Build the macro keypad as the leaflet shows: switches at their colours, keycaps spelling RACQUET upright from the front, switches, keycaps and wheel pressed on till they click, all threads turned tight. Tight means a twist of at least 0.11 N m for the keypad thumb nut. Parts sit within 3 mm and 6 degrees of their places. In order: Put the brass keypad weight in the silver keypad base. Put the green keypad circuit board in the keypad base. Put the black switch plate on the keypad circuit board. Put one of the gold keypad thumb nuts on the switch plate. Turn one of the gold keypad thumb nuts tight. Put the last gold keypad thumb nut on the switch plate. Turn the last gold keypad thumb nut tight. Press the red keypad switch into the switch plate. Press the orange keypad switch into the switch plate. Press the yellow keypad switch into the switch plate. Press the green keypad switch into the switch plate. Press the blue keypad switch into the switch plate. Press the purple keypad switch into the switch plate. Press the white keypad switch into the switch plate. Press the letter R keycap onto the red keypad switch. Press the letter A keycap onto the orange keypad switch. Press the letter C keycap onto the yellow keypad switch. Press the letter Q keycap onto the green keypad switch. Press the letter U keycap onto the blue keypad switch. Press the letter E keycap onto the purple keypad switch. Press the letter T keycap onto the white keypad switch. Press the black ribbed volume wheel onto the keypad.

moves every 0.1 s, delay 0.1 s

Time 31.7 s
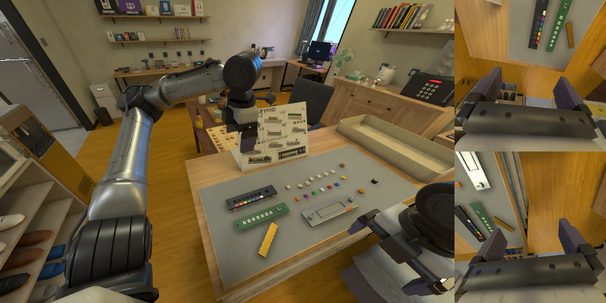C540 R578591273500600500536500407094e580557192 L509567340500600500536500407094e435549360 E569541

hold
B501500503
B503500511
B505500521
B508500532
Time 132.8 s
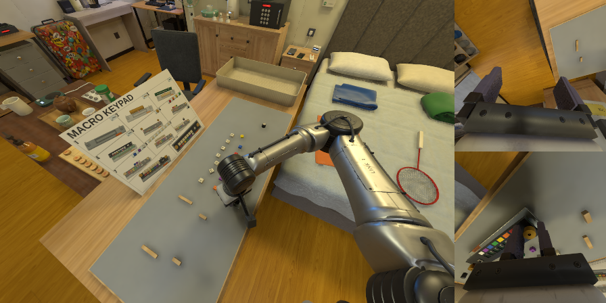C554 R506629292500600500424500435027e580582326 L388561221500600500587500550094e380543145 E470554

R500500500500495500492
hold
hold
hold
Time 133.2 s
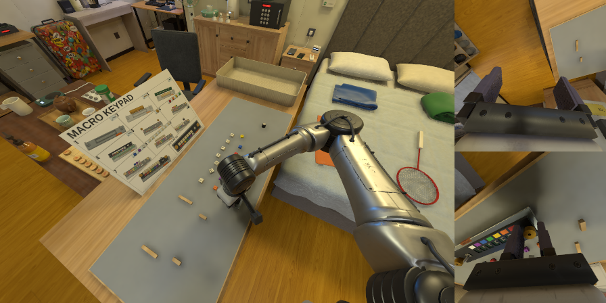C554 R506629292500600500427500432022e580582326 L388561221500600500587500550094e380543145 E470554

R499500499500500501492
hold
R499500499500500500492
hold
hold
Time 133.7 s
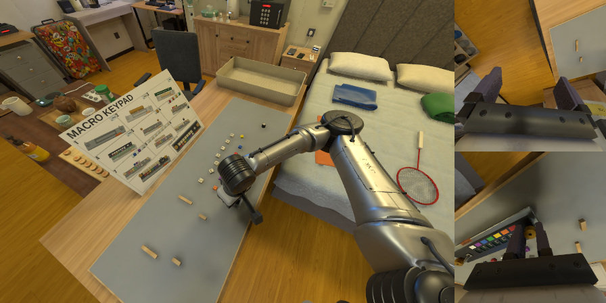C554 R506629292500600500427500432021e580582325 L388561221500600500587500550094e380543145 E470554

hold
R499500499500524500500e501499501
R499500499500549500500
R499500499500558500500
R499500499500558500500
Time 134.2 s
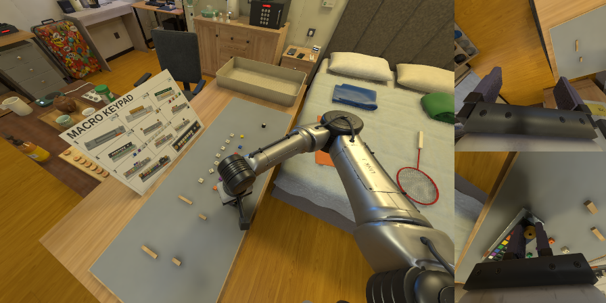C554 R506629292500600500402500483021e580583325 L388561221500600500587500550094e380543145 E470554

R499500499500558500500
R499500499500558500500
R499500499500558500500e500504500
R499500499500559500500
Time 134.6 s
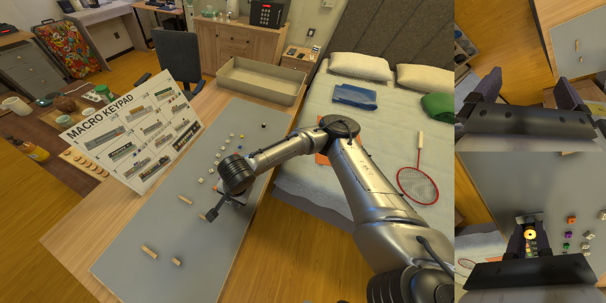C554 R506629292501600500423500564021e580586325 L388561221500600500587500550094e380543145 E470554

R499500499500559500500
R499500499500559501500
R499500500500559501500
R499500500500558500500e500504499
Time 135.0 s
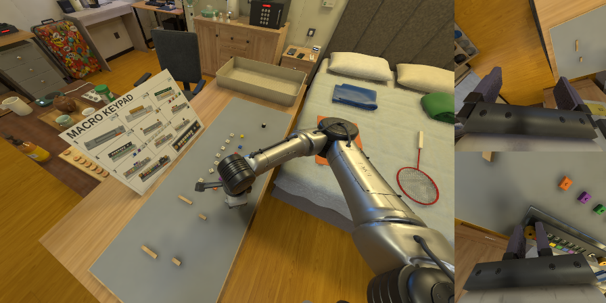C554 R506629292500600500502500600021e580589324 L388561221500600500587500550094e380543145 E470554

R499500500500558500500
R499500500500558500500
R499500500500559500500
R499501500500559500500
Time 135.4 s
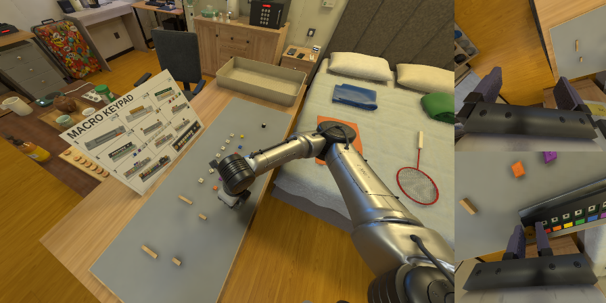C554 R506629292501600500578500562021e580592324 L388561221500600500587500550094e380543145 E470554

R500501499500558500500
R500501499500557500500e500505499
R499501499500559500500
R499501500500555501500
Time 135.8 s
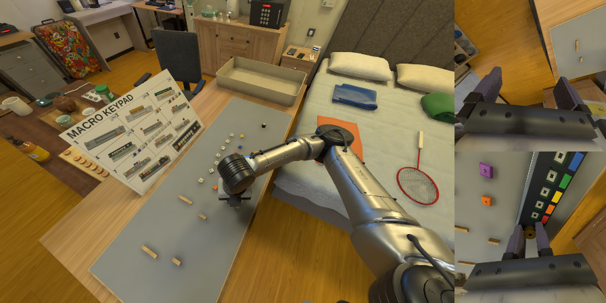C554 R506629292501600500598499480022e580594323 L388561221500600500587500550094e380543145 E470554

R499500500500535501500
R499500500500513500492
hold
hold
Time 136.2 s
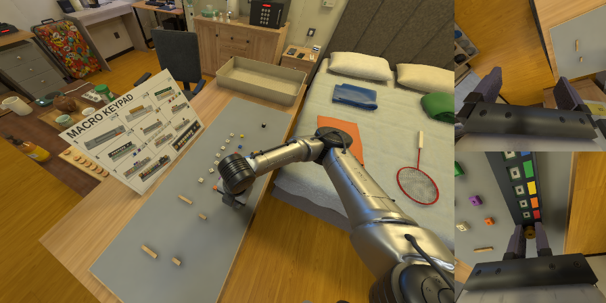C554 R506629292500600500587500451020e580596323 L388561221500600500587500550094e380543145 E470554

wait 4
R499500500500509500500
R499500500500517500500
R499500500500514500500
hold
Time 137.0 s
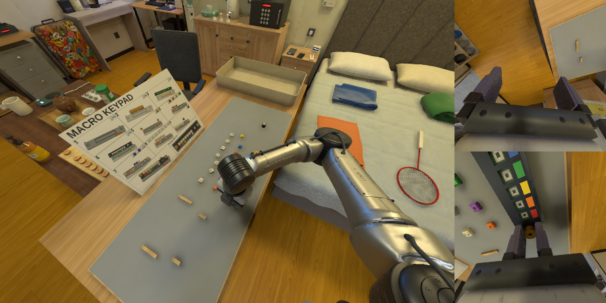C554 R506629291500600499578500438020e580596323 L388561221500600500587500550094e380543145 E470554

hold
R500500501500501500510
R500500501500501500507
hold
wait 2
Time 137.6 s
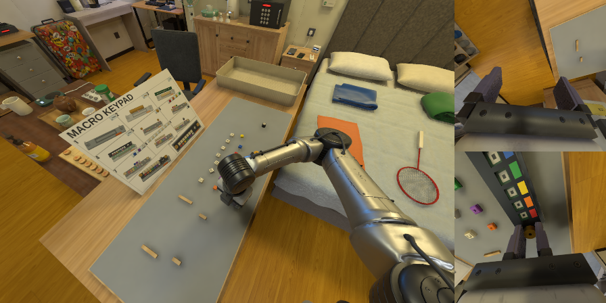C554 R506629292500600499577500437026e580596323 L388561221500600500587500550094e380543145 E470554

hold
hold
hold
R500488502500499500496
R501477507
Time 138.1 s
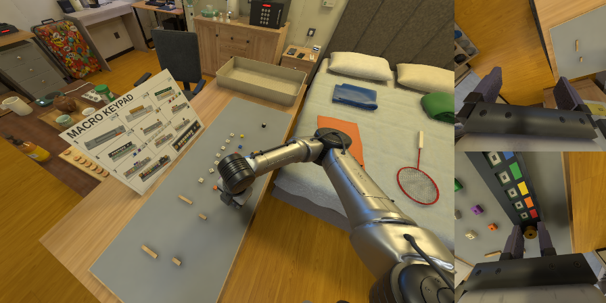C554 R506627292500600499577500437027e580595323 L388561221500600500587500550094e380543145 E470554

R503480524500497500500
R505490542500495500500
R506497552500495500500
R506501554501495500500e518490498
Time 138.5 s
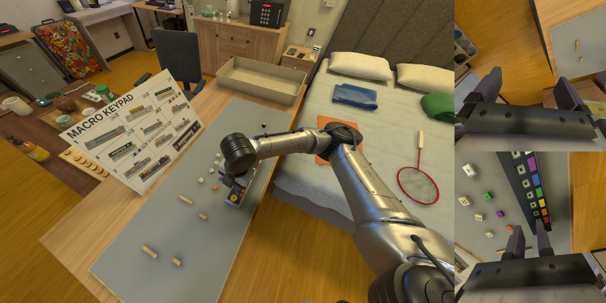C554 R508622308500600499581499441023e586590323 L388561221500600500587500550094e380543145 E470554

R505502554501494500500
R506503554501494500500
R506503554501495500500
R505503551501495500500
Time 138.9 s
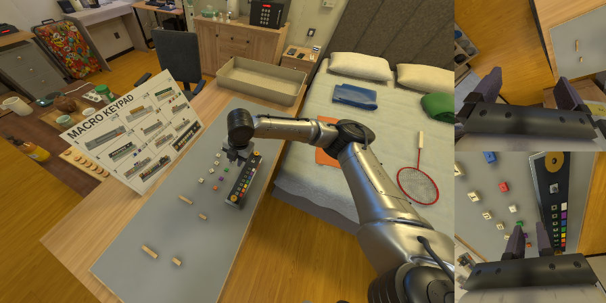C554 R510623332500600500586499448023e590588322 L388561221500600500587500550094e380543145 E470554

R504505541500496500500
R503507529500497500500
R501506515
R500504505
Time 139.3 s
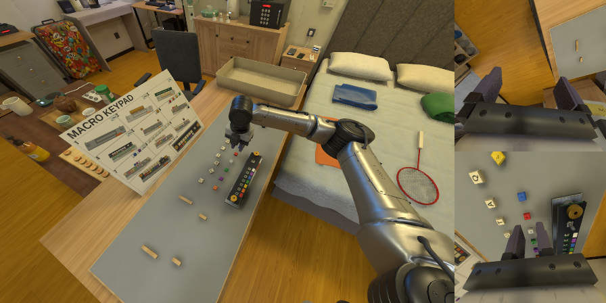C554 R512625345500600499588499453023e589588323 L388561221500600500587500550094e380543145 E470554

hold
hold
hold
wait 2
R499512503501499500500
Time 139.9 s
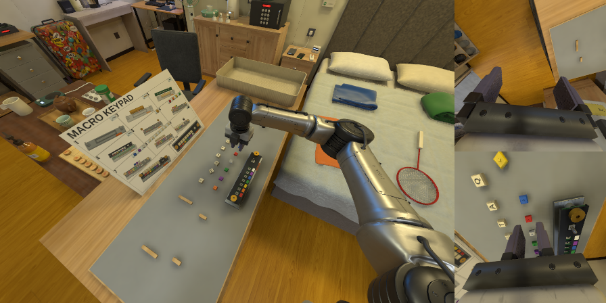C554 R512626345500600500588499452023e589588323 L388561221500600500587500550094e380543145 E470554

R499524506501498501500
R499529504
R500526501
R500517500
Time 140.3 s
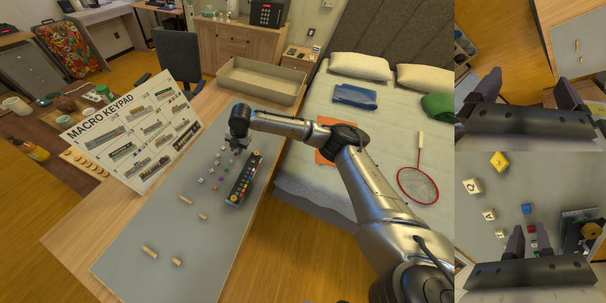C554 R511637347500600500589500454023e589593322 L388561221500600500587500550094e380543145 E470554

R500506500
hold
hold
R500500500500500500477
hold
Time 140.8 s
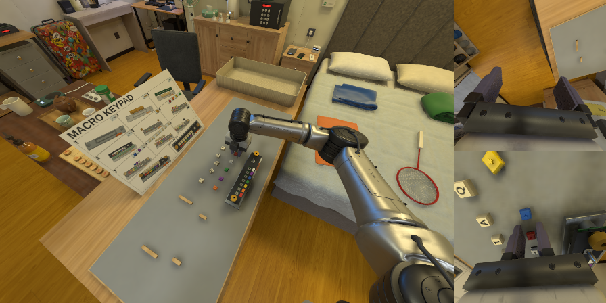C554 R511638347500600500589501454023e589594321 L388561221500600500587500550094e380543145 E470554

hold
hold
hold
hold
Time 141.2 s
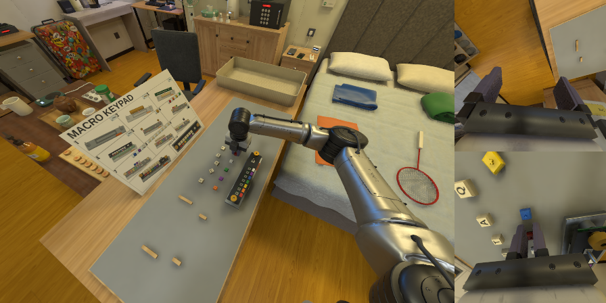C554 R511638347500600500589501454013e589594321 L388561221500600500587500550094e380543145 E470554

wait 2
R500488500e501491502
R500474499
R500464492
R500464480
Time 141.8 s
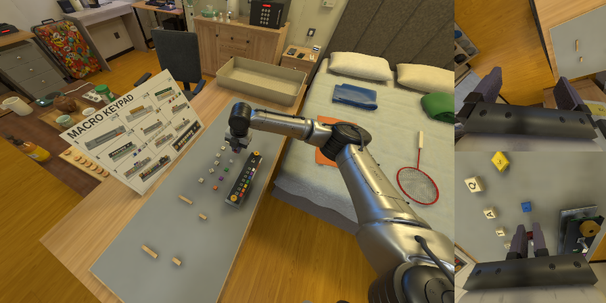C554 R511629345499600501589501454013e590589322 L388561221500600500587500550094e380543145 E470554

R499477464
R498493452
R498500446499501499500
R499501445
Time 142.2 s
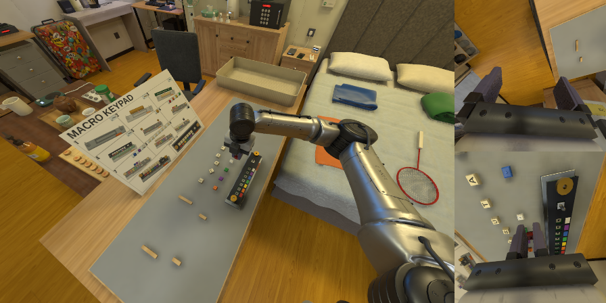C554 R511622326500600501589500453013e591588322 L388561221500600500587500550094e380543145 E470554

R499502446e496504500
R498502448e493502502
R498501457e491504502
R499501468
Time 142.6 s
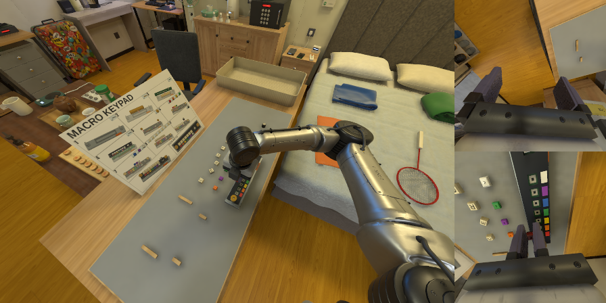C554 R510623305500600501588500453013e589590323 L388561221500600500587500550094e380543145 E470554

R499500482
R499500493
R500500499
hold
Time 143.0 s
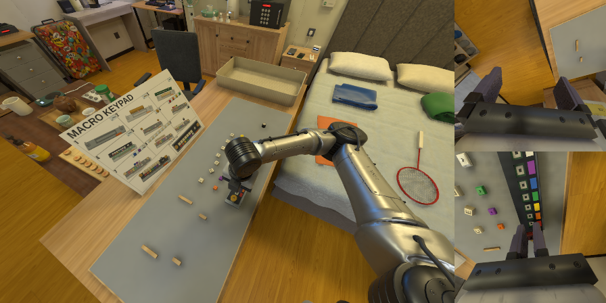C554 R510623300500600500588500453013e587591323 L388561221500600500587500550094e380543145 E470554

hold
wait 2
R500506500
R501512500
R501514499
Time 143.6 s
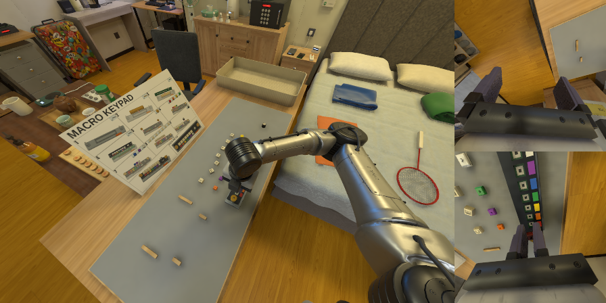C554 R510625300500600500588500453013e588592322 L388561221500600500587500550094e380543145 E470554

R501514499
R500511500
R500508500
R500504500
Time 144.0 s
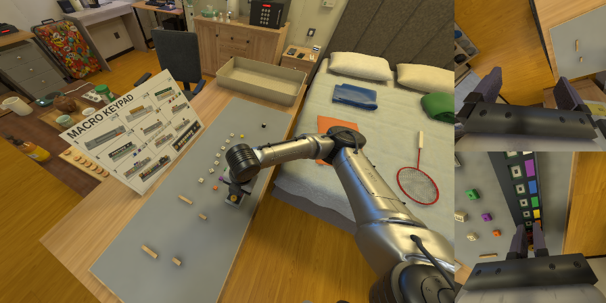C554 R510630300500600500588500453013e588595321 L388561221500600500587500550094e380543145 E470554

R500502500
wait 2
R500506500
R500509500
R500509500
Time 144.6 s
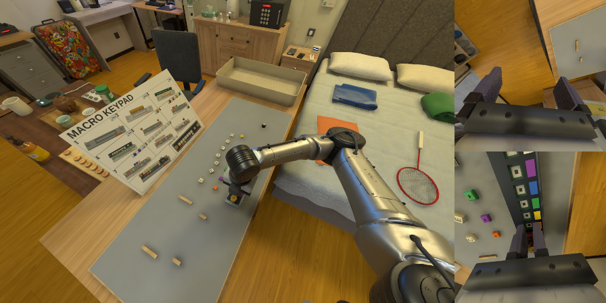C554 R510631300500600500588500453013e588595321 L388561221500600500587500550094e380543145 E470554

R500509500501501500500
hold
hold
R500504500
